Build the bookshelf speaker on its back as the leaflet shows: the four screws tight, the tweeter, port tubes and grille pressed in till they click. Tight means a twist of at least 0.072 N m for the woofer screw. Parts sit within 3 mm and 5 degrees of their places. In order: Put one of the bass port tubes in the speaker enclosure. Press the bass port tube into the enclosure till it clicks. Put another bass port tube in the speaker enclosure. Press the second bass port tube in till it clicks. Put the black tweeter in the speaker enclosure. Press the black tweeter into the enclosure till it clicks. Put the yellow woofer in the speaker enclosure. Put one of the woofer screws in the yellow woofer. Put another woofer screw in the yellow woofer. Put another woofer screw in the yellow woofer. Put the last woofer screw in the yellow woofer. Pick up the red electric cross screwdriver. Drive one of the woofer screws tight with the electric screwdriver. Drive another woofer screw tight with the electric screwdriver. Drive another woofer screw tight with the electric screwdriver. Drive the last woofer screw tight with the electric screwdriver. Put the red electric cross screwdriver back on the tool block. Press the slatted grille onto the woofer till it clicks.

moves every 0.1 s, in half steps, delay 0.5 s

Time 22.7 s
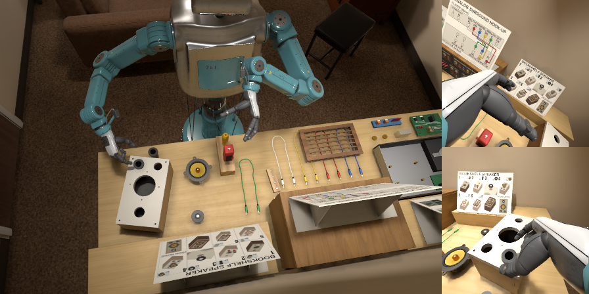C567 R416793372563577494491499400043t515507624i515587625m506544574e385772469 L521735375430542442430476567096t515512623i521394624m504394625e597748421

R522552548501536496500
R517582534500526497500
R510602520498514499500
R504610508500506500500
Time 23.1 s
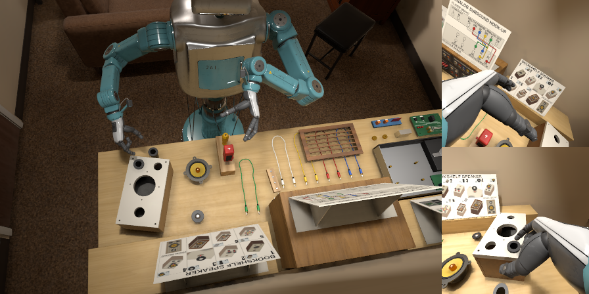C567 R421794382561575476464499407043t515507624i515587625m506544574e392779486 L521735375430542442430476567096t515512623i521394624m504394625e597748421

R500604503
R500582500
R500556500
R500528500
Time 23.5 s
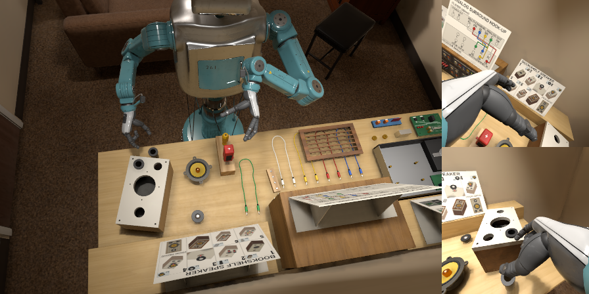C567 R425803391556573461443500418043t515507624i515587625m506544574e409787500 L521735375430542442430476567096t515512623i521394624m504394625e597748421

R500510500
hold
hold
hold
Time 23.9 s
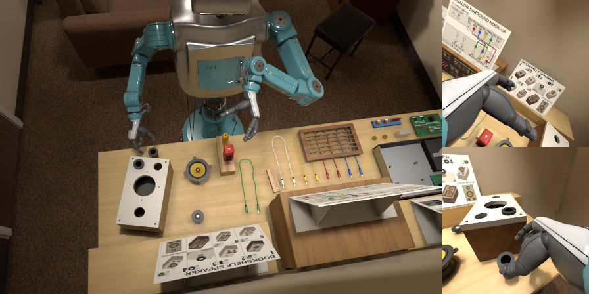C567 R425824391555573459440500420043t515507624i515587625m506544574e417790504 L521735375430542442430476567096t515512623i521394624m504394625e597748421

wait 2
R509514494
R515526489
R518530488
R514526490501498498500
R509516494
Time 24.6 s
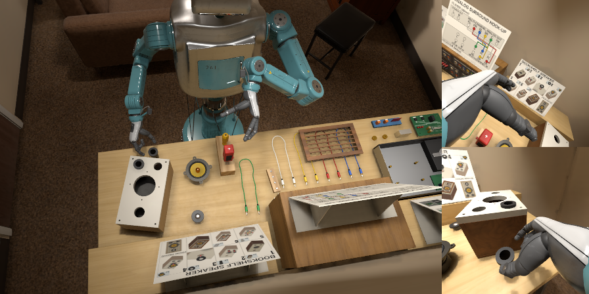C567 R425827391554573459440500420043t515507624i515587625m506544574e418790504 L521735375430542442430476567096t515512623i521394624m504394625e597748421

R504506498500500500500
hold
hold
hold
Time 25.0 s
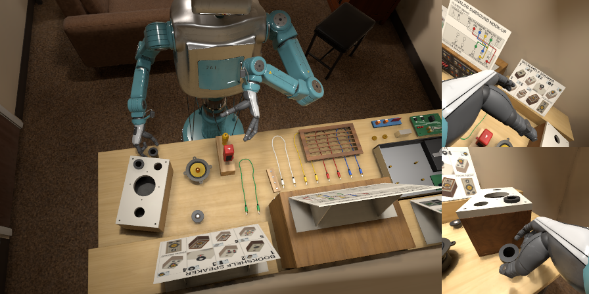C567 R428832389555573459441500420043t515507624i515587625m506544574e420793502 L521735374430542442430476567096t515512623i521394624m504394625e597748421

hold
Rt500507500i500495500
hold
Ri500495500
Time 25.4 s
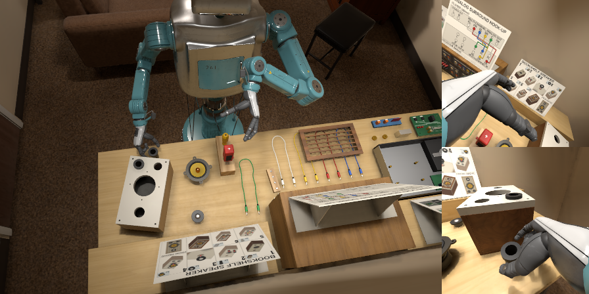C567 R429834389555573460441500419043t515507624i515587625m506544574e421793501 L521735375430542442430476567096t515512623i521394624m504394625e597748421

Rt500504500i500495500
Rt500503500i500495500
Rt500503500i500495500
Rt500503500i500495500
Rt500503500i500495500
Rt500504500i500495500
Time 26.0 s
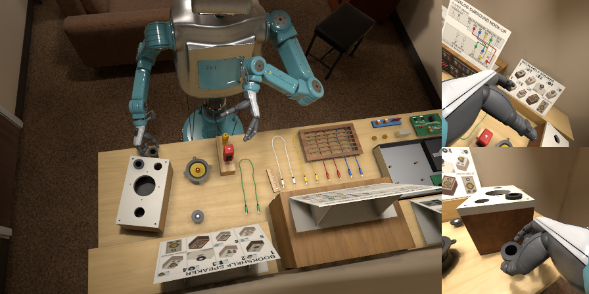C567 R429834389555573460441500419035t515513624i515582625m506544574e421793501 L521735375430542442430476567096t515512623i521394624m504394625e597748421

Rt501504500
Rt501512498i501489498m500500497
Rt502519496i503482496
Rt502519496i503481495m500500497
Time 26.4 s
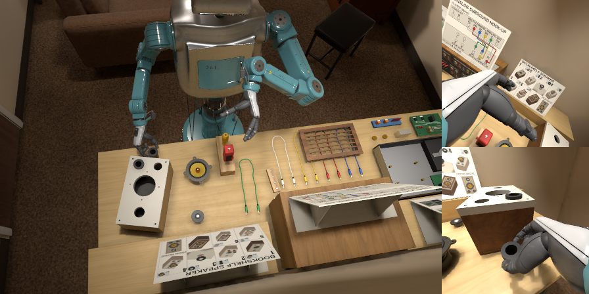C567 R429834389555573460441500419029t515516624i515576625m506544574e421793501 L521735375430542442430476567096t515512623i521394624m504394625e597748421

Rt501520496i502480495m500500497
Rm500500497
Rm500500497
Rt502520496m500500497
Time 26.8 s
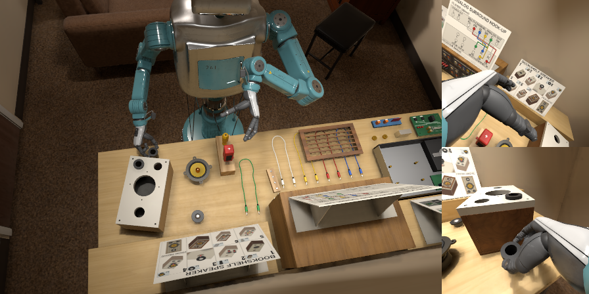C567 R429834389555573460441500419026t515518624i515575625m506544573e421793501 L521735375430542442430476567096t515512623i521394624m504394625e597748421

R500496500
R500482500m500500497
R498464499
R501438491500498500500m500500497
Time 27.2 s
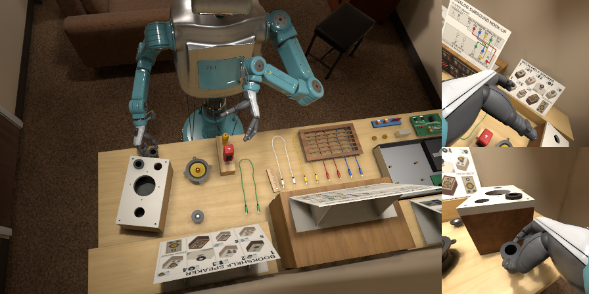C567 R429834389555573460441500419025t515518624i514574625m506544569e421793501 L521735375430542442430476567096t515512623i521394624m504394625e597748421

R506420485500496500500
R509404477500494500500
R510398473500492500500t501520496m500501499
R511394471500492500500
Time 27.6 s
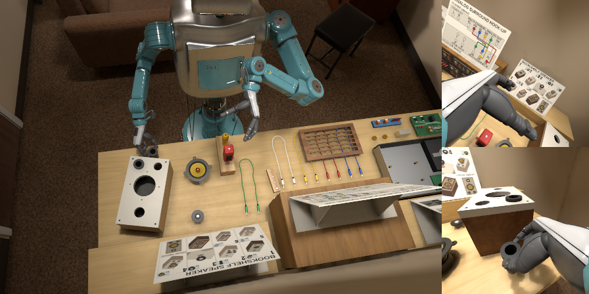C567 R429831389555573460441500419025t515518624i514574625m506544566e421793501 L521735375430542442430476567096t515512623i521394624m504394625e597748421

R512394469500492500500
R516400460500488500500e439488413
R519412445500484500500
R527438428501480498500
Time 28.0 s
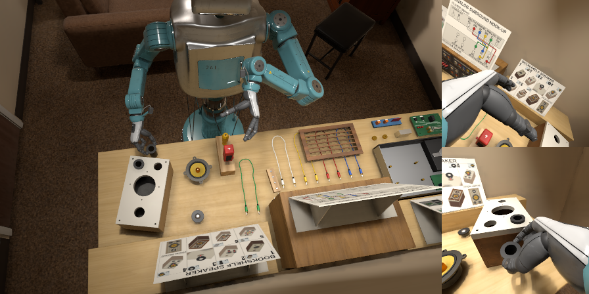C567 R430814386556573461443500418025t515518624i514574625m507544564e417793498 L521735375430542442430476567096t515512623i521394624m504394625e597748421

R531462422501478498500
R528482434498482499500
R519494452498486499500
R510500475
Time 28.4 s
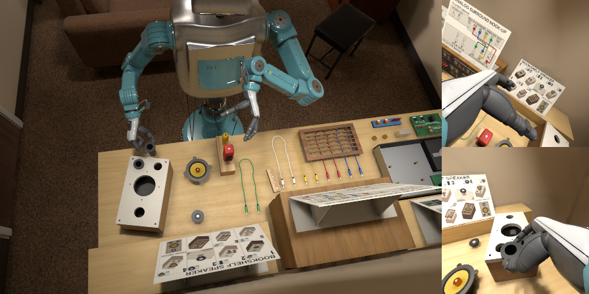C567 R434793378559573466450500414026t515518624i514574625m506545563e407792483 L521735375430542442430476567096t515512623i521394624m504394625e597748421

hold
hold
hold
hold
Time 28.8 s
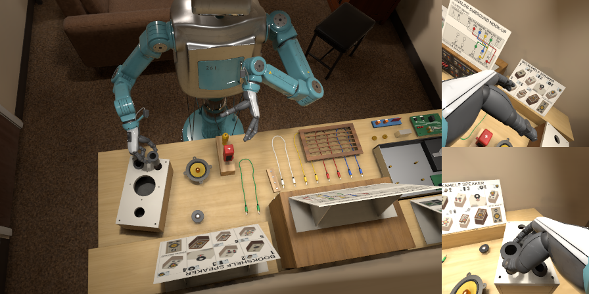C567 R439786364563573474462501408026t515518624i514574625m506545563e400788462 L521735374430542442430476567096t515512623i521394624m504394625e597748421

hold
hold
R499516502497500500500
R500534503
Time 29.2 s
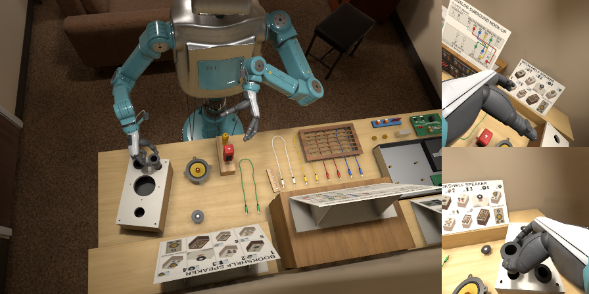C567 R440786362564573475464501407026t515518624i514574625m506545563e400787458 L521735375430542442430476567096t515512623i521394624m504394625e597748421

R500538503
R499534502
R500540500
R500548500
R500554500
R500558500
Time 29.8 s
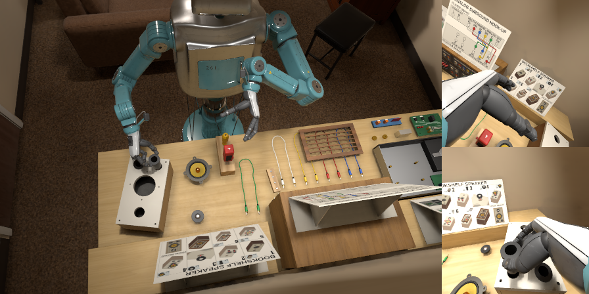C567 R440789363564573475464499407026t515518624i514574625m506545563e401788461 L521735375430542442430476567096t515512623i521394624m504394625e597748421

R500552500
R500542500
R500524500
R500510500
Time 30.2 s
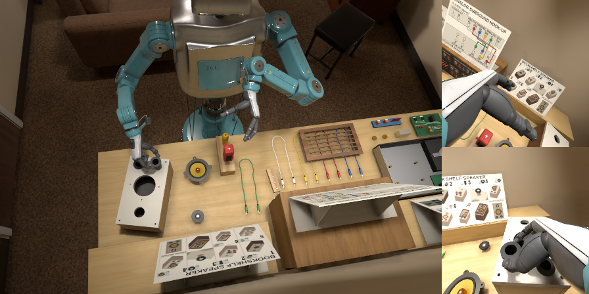C567 R440797363564573475464500407026t515518624i514573625m506545563e403791464 L521735375430542442430476567096t515512623i521394624m504394625e597748421

hold
Rt499520496
hold
Rt500510499i502490499
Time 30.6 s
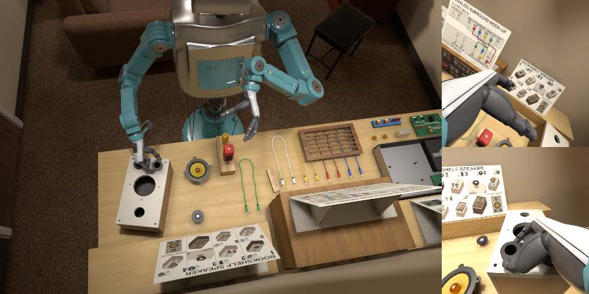C567 R440809363564573475464500407026t515518624i514573625m506545563e406793468 L521735375430542442430476567096t515512623i521394624m504394625e597748421

Rt501500500i500499500
Rt500499500i500501500
Rt500499500i500501500
Rt499499500i499503500
Rt499498500i499503500
Rt499493500i500508500m500499504
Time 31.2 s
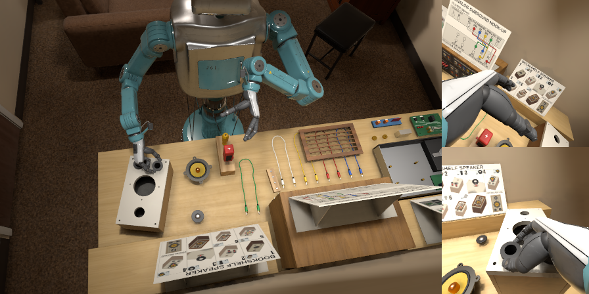C567 R440809363564573474464499407026t515518624i514574625m506545563e406793468 L521735375430542442430476567096t515512623i521394624m504394625e597748421

Rt499493500i500510500m500498507
Rt499493500i501510500m500498508
Ri500507500m500500506
Rt498496500i500504500m500501505
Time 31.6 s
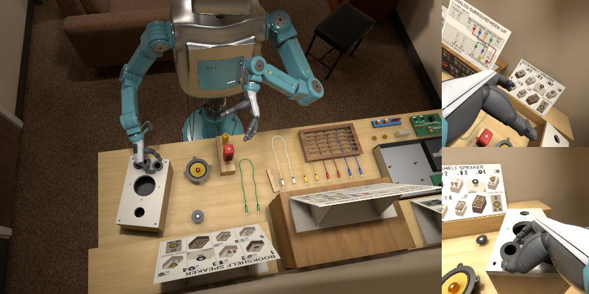C567 R440809363564573474464499407029t516515624i515576625m506545563e406793468 L521735375430542442430476567096t515512623i521394624m504394625e597748421

Ri500499500
R500496500500500503500t498504500i500495500
R503486500504500508500t500515499i500487500m500500498
R504476498505500511500t502526497i502477498m500500497
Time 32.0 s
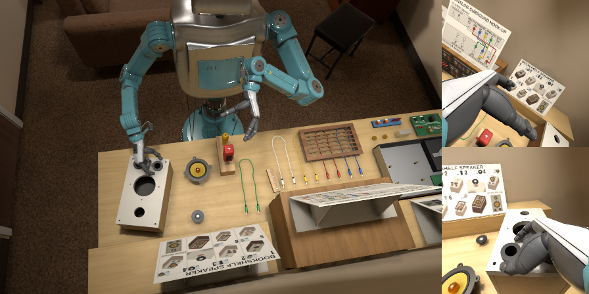C567 R440809363564573474463499407038t516510624i515585625m506543570e406793468 L521735375430542442430476567096t515512623i521394624m504394625e597748421

R503474500506500512500t501499500i500501500m500500501
R502480501505500511500
R500490500
hold
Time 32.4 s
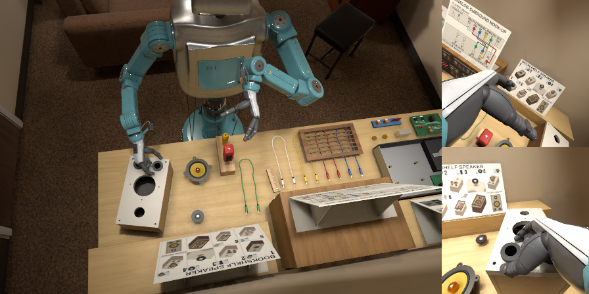C567 R440809363563574475463499407039t514509625i515584625m506544574e406793468 L521735375430542442430476567096t515512623i521394624m504394625e597748421

hold
Rt500506500i500494500
Rt500512500i500488500
Ri500488500
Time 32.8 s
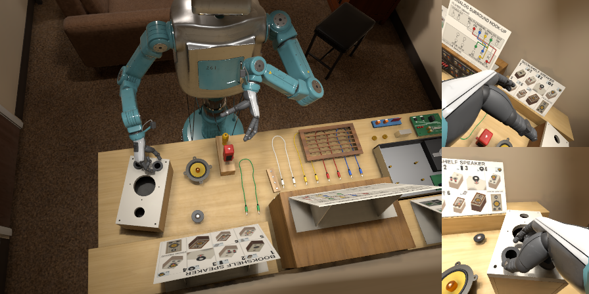C567 R440804363557579477463500407032t516515624i515580625m506544574e404792464 L521735375430542442430476567096t515512623i521394624m504394625e597748421

Rt500511500i500489500
Rt500503499i500495499m500500499
Rt501517495i502482495m500500497
Rt500502500i500498500m499500500
Rt500508499i501493499m499500500
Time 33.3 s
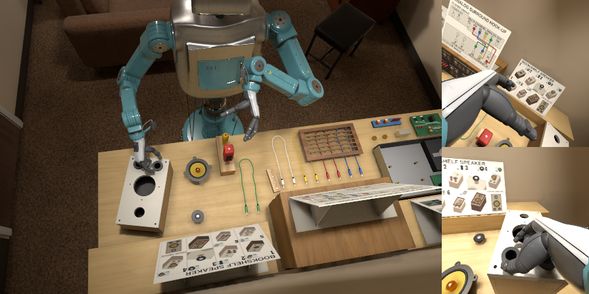C567 R440804363557579477463500407025t515519625i515575625m506544575e404791463 L521735375430542442430476567096t515512623i521394624m504394625e597748421

Rt502518494i503483494m500500498
Rt500499500i500500501m500500501
R500504500
R500512500t499488503i498512503m500500502
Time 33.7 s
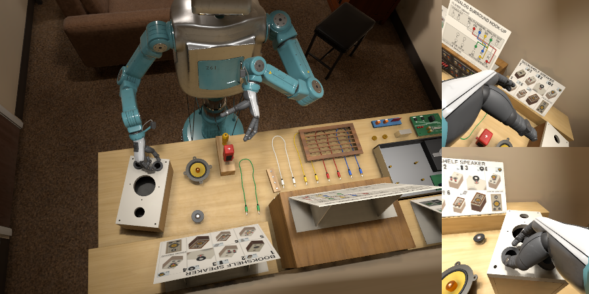C567 R440804363557579477463500407012t516527624i516565624m507544573e404791463 L521735375430542442430476567096t515512623i521394624m504394625e597748421

R500520500t499492502i498509501
R500522500
R500522500t499497501i499504501
R500528503i499504501
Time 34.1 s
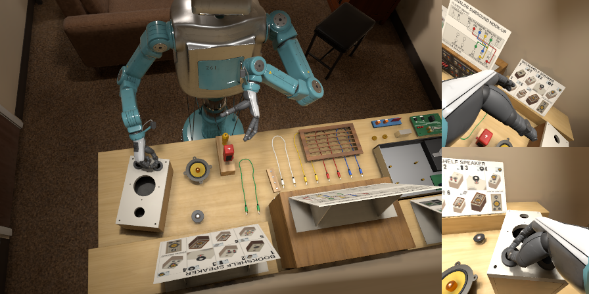C567 R440804363557579477463500407000t517540621i518552622m506544572e404791463 L521735375430542442430476567096t515512623i521394624m504394625e597748421

R502530501t498497501i499505501
R502530501t497496501
Rt496496501i498506501
Rt495495501i498507501
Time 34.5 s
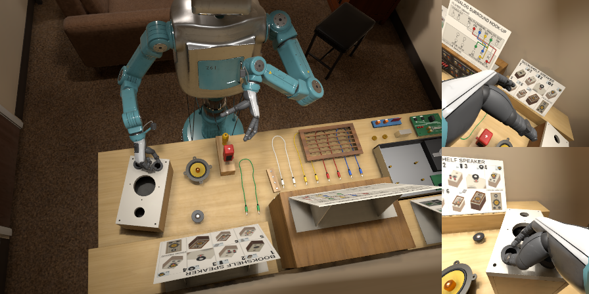C567 R440807363557579477463499407010t516529624i516564625m506544574e405792464 L521735375430542442430476567096t515512623i521394624m504394625e597748421

Rt494495501
Ri497508502
R503528500t493494501i497509502
R503526500t492493501i497510502
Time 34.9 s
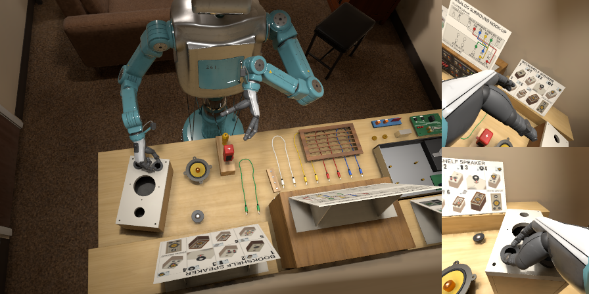C567 R440807363557578476464498407010t518529624i516564625m506544574e405792465 L521734375430542442430476567096t515512623i521394624m504394625e597748421

R502508501
R499486502t492491501i497514502
R484458506t492484500i497520500
R470434511t498484500i500516499
R470438515t503492500i501505499
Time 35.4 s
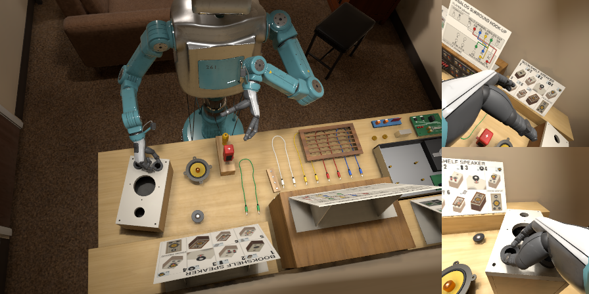C567 R440807363557578476464498407010t518528624i516563625m506544574e405792465 L521735375430542442430476567096t515512623i521394624m504394625e597748421

R477454511t505498500i502499500
R488476504i501496500
hold
Rt501501500
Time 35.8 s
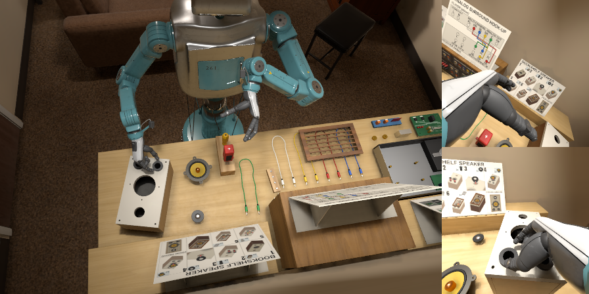C567 R438801363557579477463500407029t510517625i513580626m506544574e403791464 L521735374430542442430476567096t515512623i521394624m504394625e597748421

R500500500
hold
hold
hold
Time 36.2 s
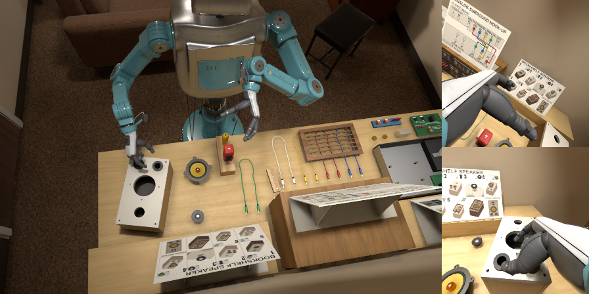C567 R434793365557579477463500407034t515513625i515581626m506544574e398787463 L521735375430542442430476567096t515512623i521394624m504394625e597748421

R514496488498504499500t500494500i500506500
R530490472498508499500t500488500i500511500
R549484452500514497500
R563482439500520497500
R573480429498524496500
R577480427497524498500
R579486426497524498500
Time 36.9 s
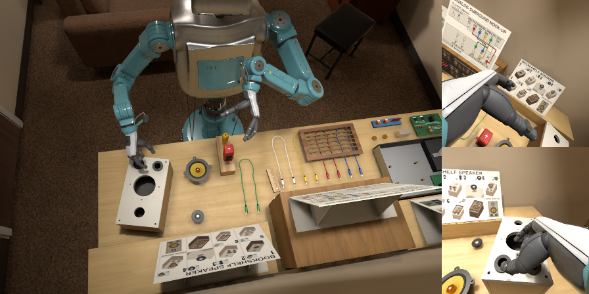C567 R436793364557579476462499408038t515511625i515584626m506544574e399787462 L521735375430542442430476567096t515512623i521394624m504394625e597748421

R578502428497524498500
R568534436497522498500
R557566447497518498500
R545588458497514498500
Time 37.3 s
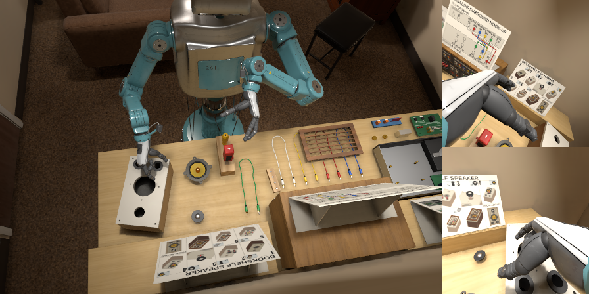C567 R449789350555577468449500414051t515501625i515592626m506544574e408791447 L521735375430542442430476567096t515512623i521394624m504394625e597748421

R538598463497512498500
R536602467498512499500e543510506
R536604470500512497500e529500494
R535604468500512497500e522492483
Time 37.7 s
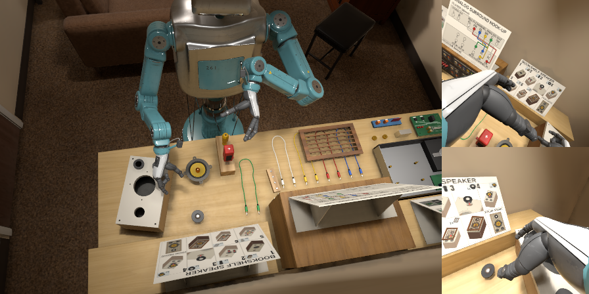C567 R464792336550576458436500423052t515501625i515592626m506544574e426792433 L521735374430542442430476567096t515512623i521394624m504394625e597748421

R533604467498510499500e521486471
R530598468498510499500e532482466
R525590471498510499500e546482469
R522572479500508497500e549484476
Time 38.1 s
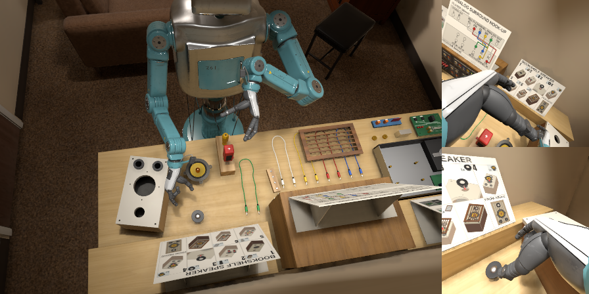C567 R472811328547575453429500429052t515501625i515592626m506544574e438795433 L521735375430542442430476567096t515512623i521394624m504394625e597748421

R515552489500506497500e540486482
R506528495
hold
hold
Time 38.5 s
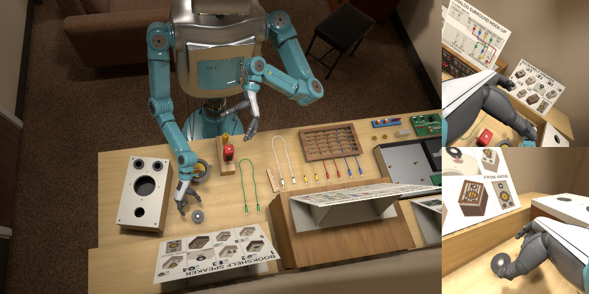C567 R479831320544574449424500435052t515501625i515592626m506544574e443792428 L521735374430542442430476567096t515512623i521394624m504394625e597748421

hold
hold
hold
hold
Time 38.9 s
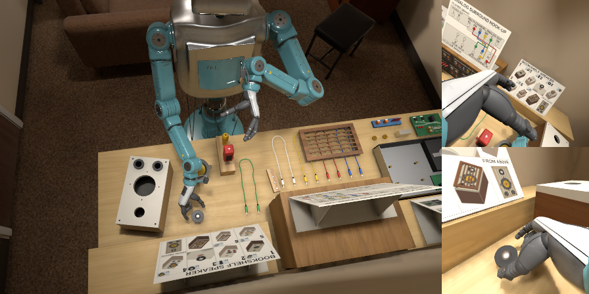C567 R482840318543573447422500437052t515501625i515592626m506544574e451789424 L521735375430542442430476567096t515512623i521394624m504394625e597748421

R502512497
R504522491500500503500
R508524489
R509524487
R508522489500502500500
R506516492
R503508495
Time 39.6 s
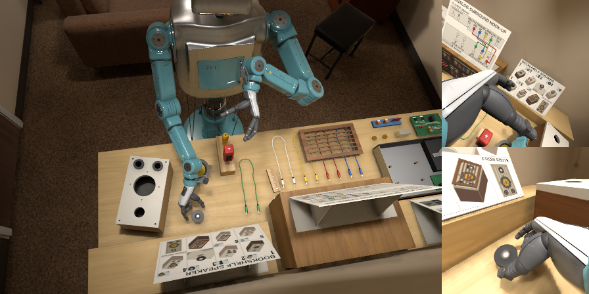C567 R482842317543573447422500437052t515501625i515592626m506544574e452789423 L521735375430542442430476567096t515512623i521394624m504394625e597748421

R501504498
hold
hold
hold
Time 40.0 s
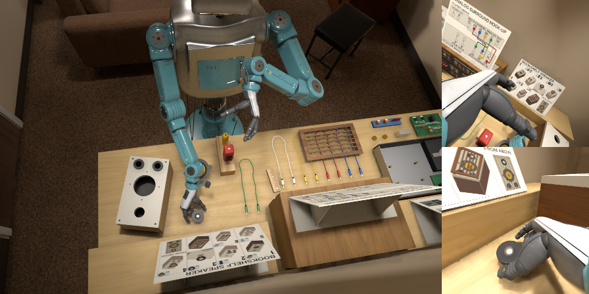C567 R484846315542573447422500438052t515501625i515592626m506544574e458784419 L521735375430542442430476567096t515512623i521394624m504394625e597748421

Rt500503500i500496500
hold
Rt500503500
Rt500503500i500496500
Rt500503500i500496500
Rt500503500i500496500
Rt500503500i500496500
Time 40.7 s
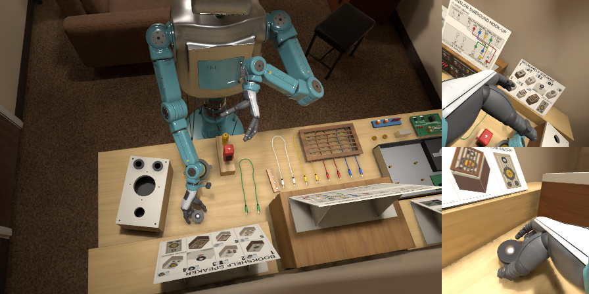C567 R484847314542573447422500438051t515501625i515591626m506544574e460782417 L521735375430542442430476567096t515512623i521394624m504394625e597748421

Rt500503500i500496500
Rt500503500i500495500
Rt500503500i500495500
Rt500503500i500495500
Rt500503500i500499500
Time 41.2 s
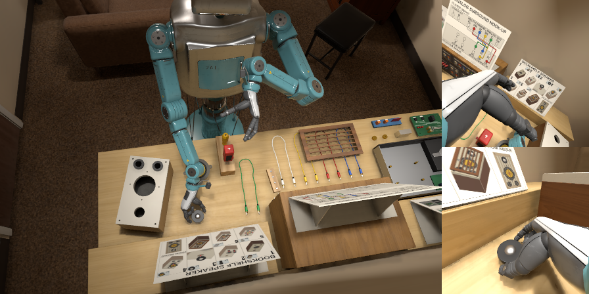C567 R484847315542573447422500438042t515506625i515584626m506544574e460782417 L521735375430542442430476567096t515512623i521394624m504394625e597748421

Rt501507500i501492499m500500499
Rt501516498i502483497m500500497
Rt502523497i503476495
Rm500500497
Rt502525496i503475494m500500497
